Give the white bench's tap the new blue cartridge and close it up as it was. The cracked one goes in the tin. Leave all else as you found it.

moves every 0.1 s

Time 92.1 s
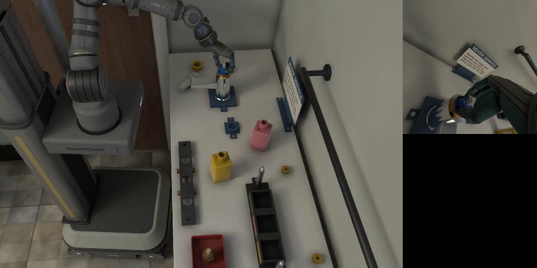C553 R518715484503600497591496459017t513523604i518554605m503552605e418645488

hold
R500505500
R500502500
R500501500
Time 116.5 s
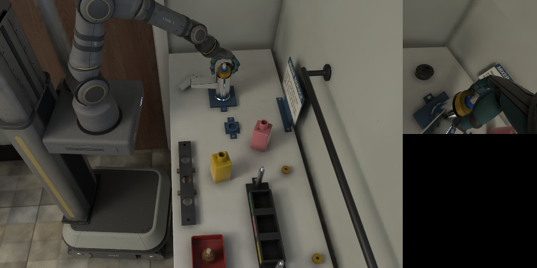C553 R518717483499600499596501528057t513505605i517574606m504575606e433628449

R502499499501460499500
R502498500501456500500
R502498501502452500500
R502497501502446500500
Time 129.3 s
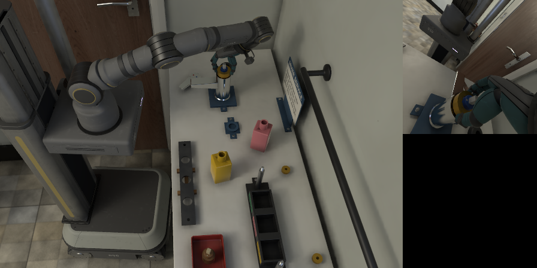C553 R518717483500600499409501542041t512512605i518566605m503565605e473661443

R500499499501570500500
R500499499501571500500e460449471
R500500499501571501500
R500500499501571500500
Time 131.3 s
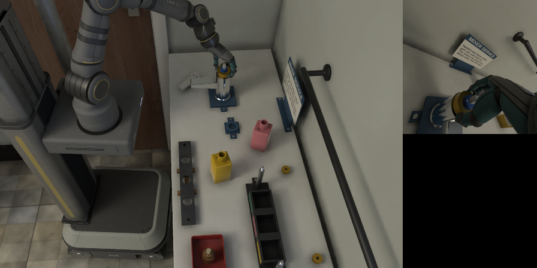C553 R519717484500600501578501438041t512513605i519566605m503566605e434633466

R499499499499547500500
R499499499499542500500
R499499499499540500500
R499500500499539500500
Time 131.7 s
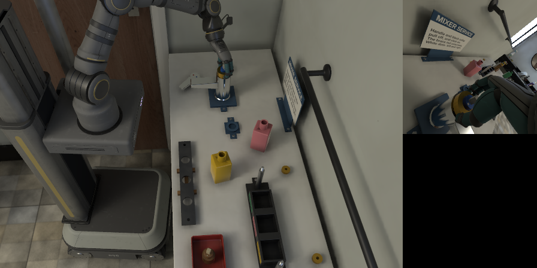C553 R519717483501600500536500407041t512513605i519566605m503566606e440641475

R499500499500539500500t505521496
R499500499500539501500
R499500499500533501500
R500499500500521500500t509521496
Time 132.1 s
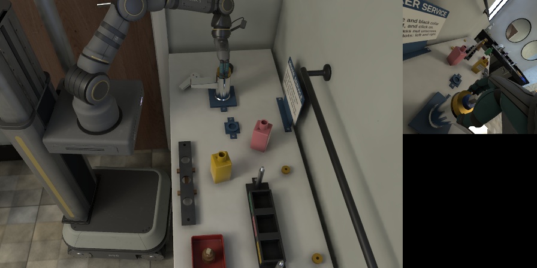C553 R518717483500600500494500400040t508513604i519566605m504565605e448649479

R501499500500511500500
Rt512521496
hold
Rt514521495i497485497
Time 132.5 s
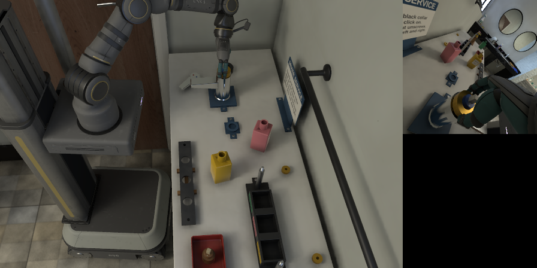C553 R518717483500600500485500401040t508513604i519566605m504565606e450651479

hold
hold
R501499499500499500500t509516497i498488498m500494498
R501499499500497500500t499506500i500496500m500498500
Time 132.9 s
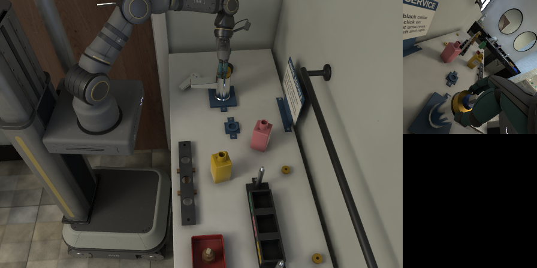C553 R518717483500600500485500401041t515512604i518566605m503566605e450651479

R500499499500496500500t494500500i501500500m500501500
R500497499501496500500t495499500i501501500
R500488500t496499500i500502500m500502500
R500477499t498499500i500502500m500502500
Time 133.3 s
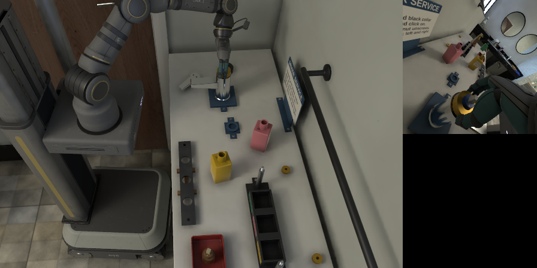C553 R518716483500600500489500401045t510510605i519569605m503567606e449650479

R500468499t500495500i500505500m500506500
R500464500500499499500t502490500i500511500m500511500
R500466507501496496500t503486500i499515500m500514500
R499472516502492493500t503488500i499511500m500512500
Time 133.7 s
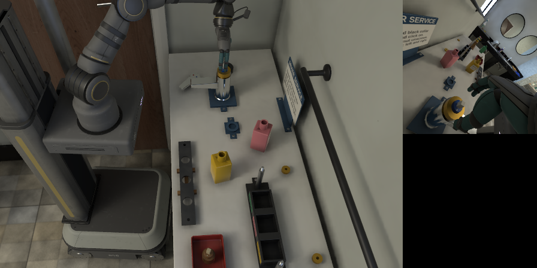C553 R518705484501600501491501400065t511501605i519580606m503578606e447647477

R498482528503488489500
R497493537503485487500
R497504542504484485500m500501499
R498514542504483485500
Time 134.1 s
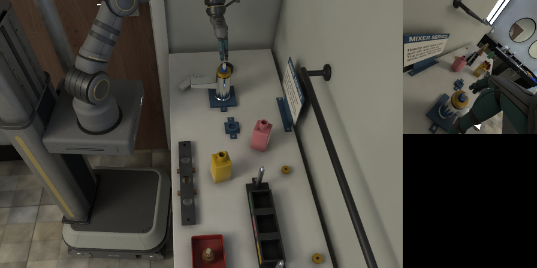C553 R518702496515599505506504400078t512494605i518585605m503585606e441644478

R498523539504483485500
R498530534504483485500
R498536528504483485500
R498540523504483485500
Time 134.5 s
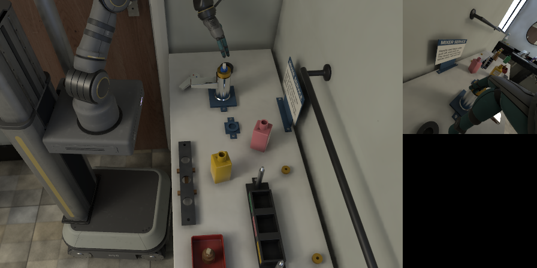C553 R518711508530594514527505404078t513494605i518585606m503585605e434643481

R498544518504483485500
R498546514505483485500
R498546509505483486500e480514520
R499544505505484486500e478519523
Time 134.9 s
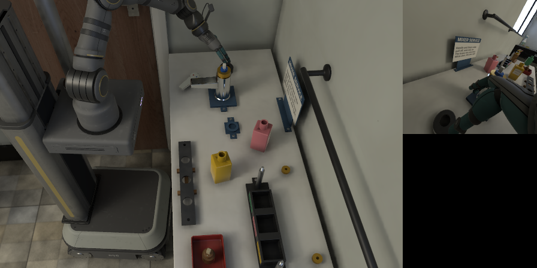C553 R518726514542587525546503411078t513494605i518585606m503585605e428645486

R498538502504486489500
R499529501503489491500
R499518500e484518516
R500510499501497497500
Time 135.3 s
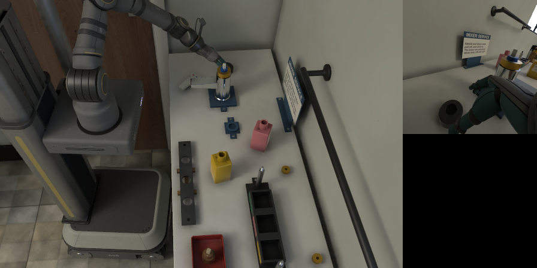C553 R518737515548581534558501418078t513494605i518585606m503585605e422652493

hold
R501501499500499499500
hold
hold
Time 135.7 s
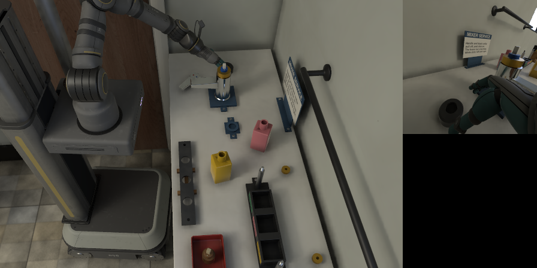C553 R518738515548580535559500419078t513494605i518585606m503585605e420654494

hold
R505507504t500504500i500496500m500496500
R510515509
R513521511t500502500m500499500
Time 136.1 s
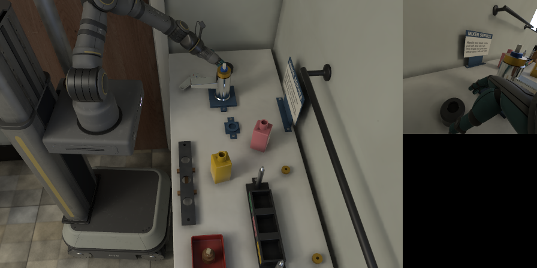C553 R519740516548580535559500419072t513497605i518581606m503582605e422656495

R513522510t500505500i500498500m500497500
R512519508t500501500i500499500m500499501
R510515506t500507501i500496501m500496501
R507510504t500498500i500501500m501500500
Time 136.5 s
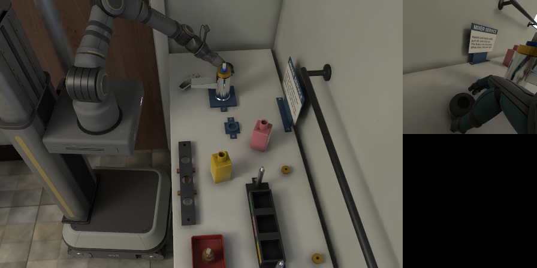C553 R523746520548580535559500419067t513500605i518579606m503580606e426663498

R504505502m500500499
Ri500502499
Rm500501500
hold
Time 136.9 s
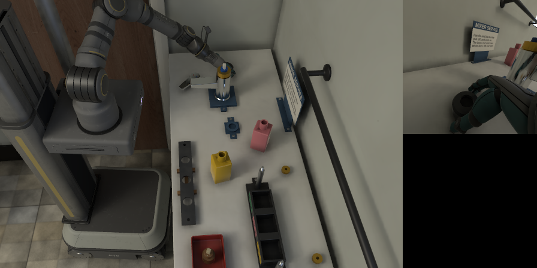C553 R524748520548580535559500419069t513498605i518580605m503580605e427664499

hold
Rt500503499i500495500m500495500
hold
Rt500503500i500495500m500495500
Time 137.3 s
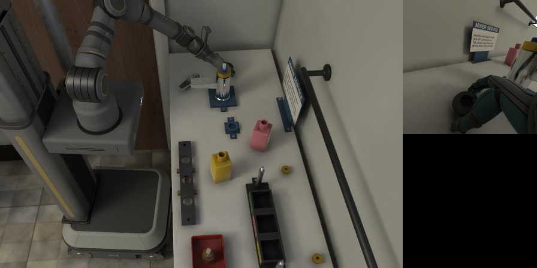C553 R524748520548580535559500419064t513501604i518577605m504577605e427664499

Rt500505500i500495500m500495500
Rt500506500i500495500m500495500
Ri500495500m500495500
Rt500505500i500495500m500495500
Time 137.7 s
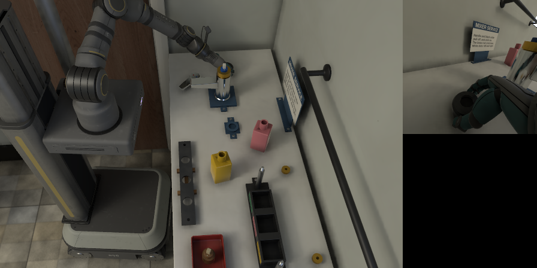C553 R524748520548580535559500419053t513506604i518572605m504572605e427664499

Rt500499500i500499500m500498500
Rt500509500i500495500m500498500
Rt501520498i500489499m500495499
Rt502528496i500484498m500493499
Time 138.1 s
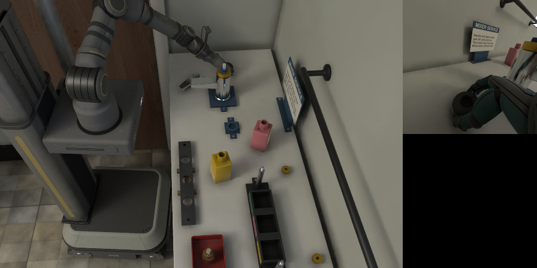C553 R524748520548580535559500419051t513507605i518570605m504571605e427664499

Rt502525496m500492498
R500494499t502526495i499482497m500490498
R500484499
R500470498500502500500
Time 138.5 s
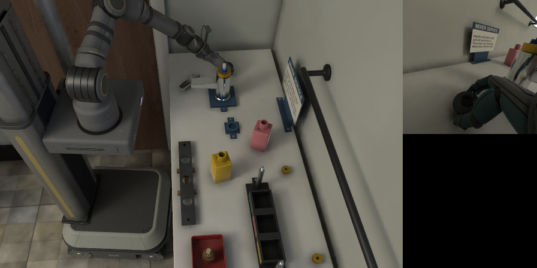C553 R524746520548580535559500419049t513508604i518570605m503571605e427663498

R500457495500503500500
R499447490500505500500
R498441484500506500500
R496440477500507500500
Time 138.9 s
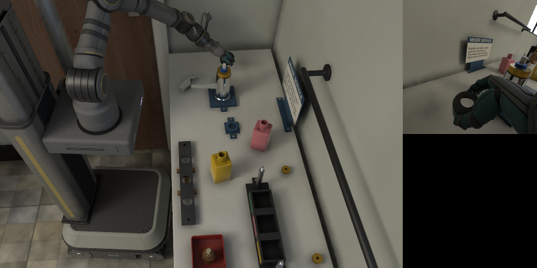C553 R523730518550580533555500417049t513508604i518570605m503571605e425652492

R496441470500507500500
R494445463500507500500
R494448457500507500500
R493453452500507500500
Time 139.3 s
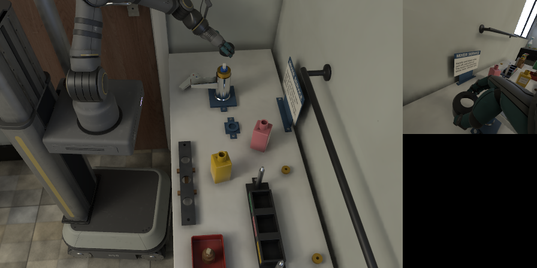C553 R522711507553580529548500412049t513508604i518570605m503571605e421640481

R492459448500507501500
R492469447500507501500
R493482451500506501500
R495497461500505500500
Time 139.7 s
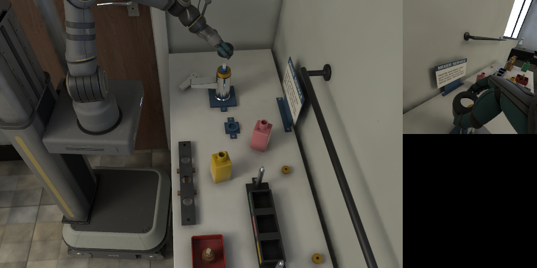C553 R519699490554580525542500409049t513508604i518570605m503571605e418630467

R497511475500504500500
R499515487
R500511494
hold
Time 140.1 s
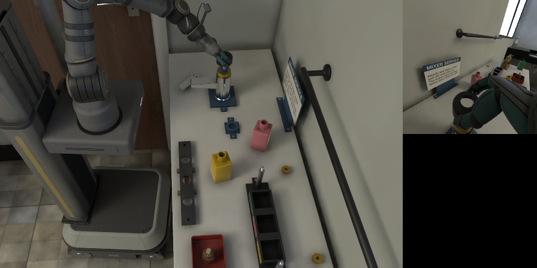C553 R518703483555580523539500408049t513508604i518570605m503571605e418630466

hold
hold
hold
R501503500500500501500
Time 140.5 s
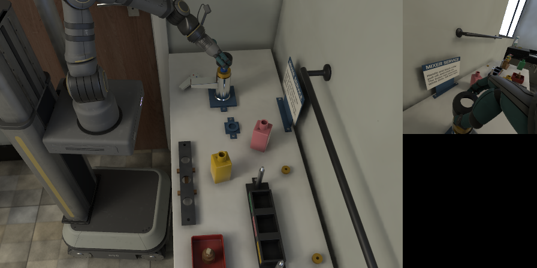C553 R518703483555580523538500408049t513508604i518570605m503571605e418630466

R501506501499500502500
R501511501
R501514500
R501517499
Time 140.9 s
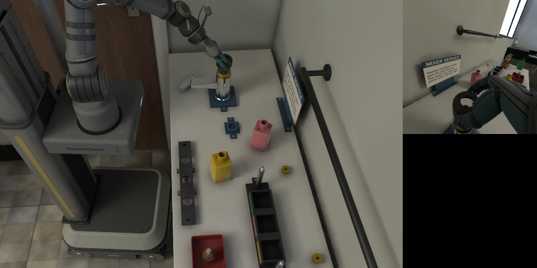C553 R518706484554581522539500408049t513508604i518570605m503571605e418631469

R501518499
R501518499t500526496
R500517499
R500516499
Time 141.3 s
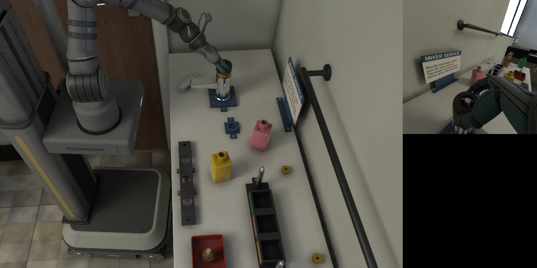C553 R518712484554581522538500408049t512508604i518569605m503571605e419634474

R500514498
R500510499
Rt503526495i499483498
hold
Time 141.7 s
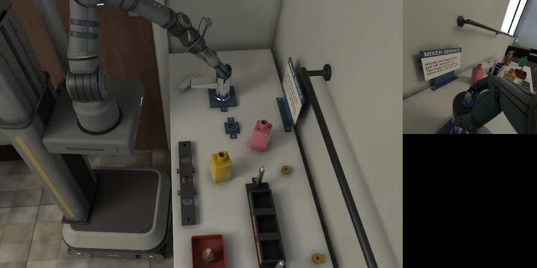C553 R518716483554581522538500408049t511508605i518569605m503570605e419636476

hold
hold
Rt502531493i500479496m501488498
Rt504544484i500469492m501483496
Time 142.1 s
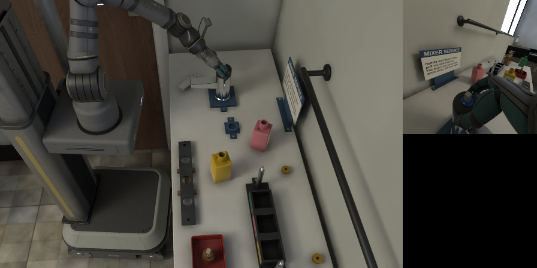C553 R518716483554581522538500408049t512509605i518570605m503571605e419636476

Rt505547483i499468491m501482496
R501501499t505548481i498466490m500480495
R501505499
R500509499
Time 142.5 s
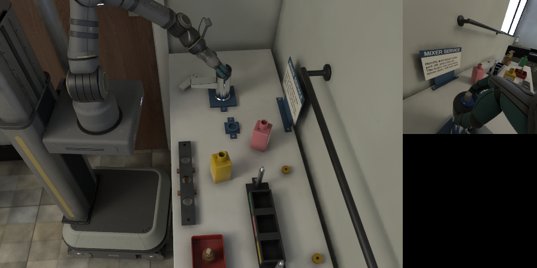C553 R519716483554581522538500408048t513509605i516569605m503570605e419636477

R500514499
R500517499
R500517499
hold
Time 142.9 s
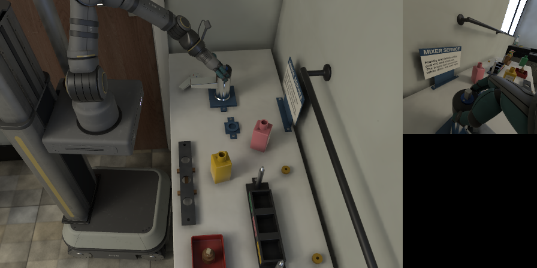C553 R518718483554581522539499408047t518510605i516570605m504570604e419637479

hold
Rt500547480
hold
hold
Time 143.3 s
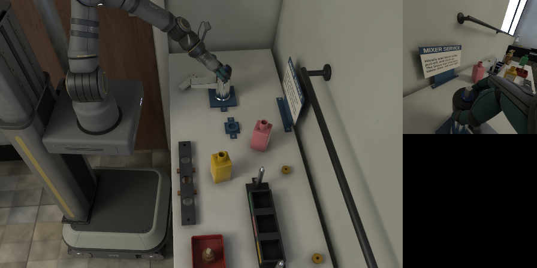C553 R518720483554581522539499408046t520510604i516570605m504569604e420638479

R501503500t498537488i501474494m500487497
R501500500t498513499i501491500m500495500
Rt500499500i500501500m500501500
R501500500t500499500i499501500m500501500
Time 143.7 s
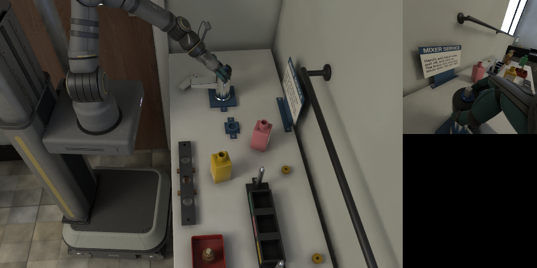C553 R518719483554581522538499408049t520509604i517571605m504570605e420638479

R501500500t500499500i499502500m500501500
R500499499t500499500i499502500m500502500
R500496499t499495500i500505500m500505500
R500493499t496490500i501510500m500512500
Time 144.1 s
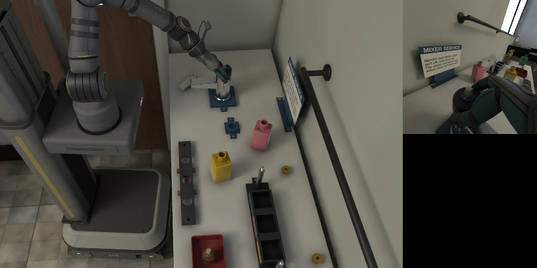C553 R518719483554581522538500408055t520506604i515574605m503573605e420637479

R500491499t494490500i502510500m500512500
R500491499t494494500i502505500m500506500
Ri501500500m500500501
R500497499t498500500i500497500m500497500
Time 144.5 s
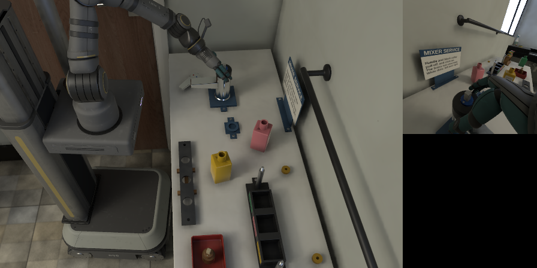C553 R518716483554581522538500408073t514497604i517583605m503583605e419636477

Rt499501500i500498500m500498500
Rt499501500
hold
hold
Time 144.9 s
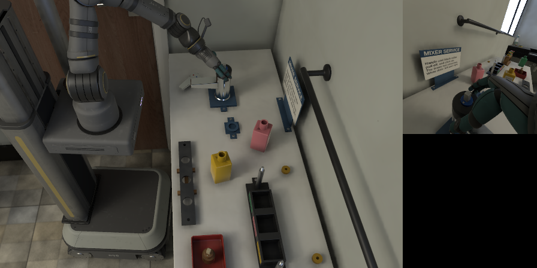C553 R518716483554581522538500408070t513498605i517581605m503581605e419636476

Rt500505500i500495500m500495500
hold
Rt500505500i500495500m500495500
Rt500504500i500495500m500495500
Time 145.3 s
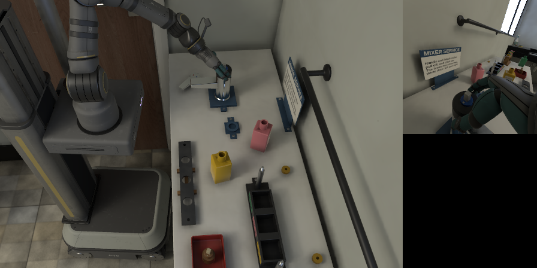C553 R518716483554581522538500408061t513503605i517576605m503576605e419636477

Rt499505500i500495500m500495500
Ri500495500m500495500
Rt500504500i501500500m500495500
Rt500504500i500501500m500501500
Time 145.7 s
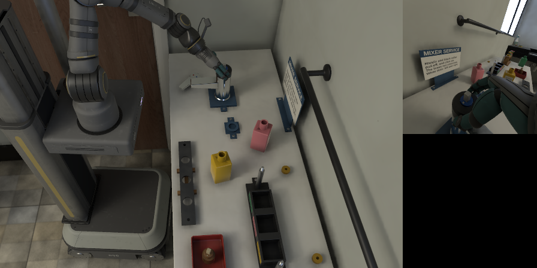C553 R518716483554581522538500408053t513506605i518572605m503572605e419636477

Rt501519498i500487499m500494499
Rt503539489i499473495m500486497
Rt506552477i499463489m500479494
Rt506551478
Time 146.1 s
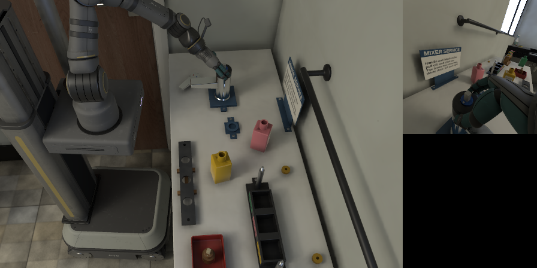C553 R518716483554581522539500408048t512510604i517571605m503571605e419636477

Rt506552476i500461488m501477494
hold
R500503499t506552475
R500508499
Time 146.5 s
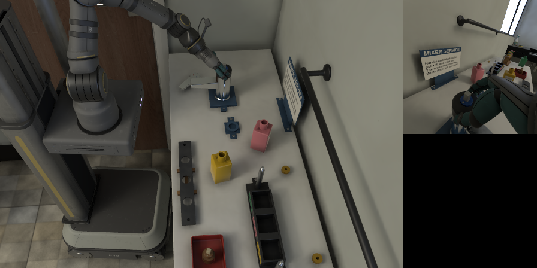C553 R518716483554581522538500408048t513510605i517570605m503570605e419636477

R501512499
R501516499
R501518500
R502517500
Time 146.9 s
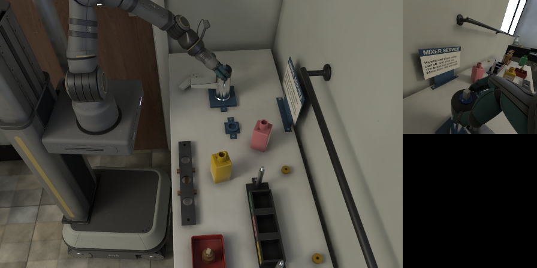C553 R518718483554581522539500408048t516510605i519570605m504570604e419637478

Rt504552474m500480495
hold
hold
hold
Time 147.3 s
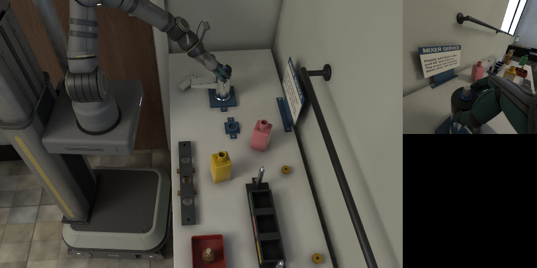C553 R517719483554581523539500408047t518510604i519570605m504569604e419638479

hold
Rt501542485i498471493m500485497
R503509500t500516498i499490499m500495499
Rt500499500i500501500m500501500
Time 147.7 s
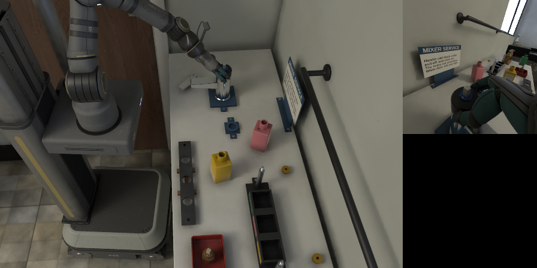C553 R517720483554581522539500408048t518509604i519571605m504569604e419638479

R503509501i500501500m500501500
R503503501499500504500t499499500i500502500m500501500
R502495500497500508500t499499500i500502500m500502500
R502489500495500513500t499495499i500505500m500505500
